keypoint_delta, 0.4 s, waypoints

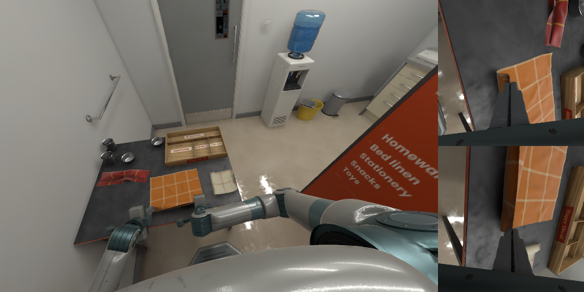R -92 771 272, -12 80 59, -16 -60 78, 2. L -343 773 225, -12 80 59, -16 -60 78, 2. Base. Head -12 50. Camera 1634, 0 77 64, 100 0 0

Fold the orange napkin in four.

R504527477501501498502508491 L504527477502507491501501498 B500500500
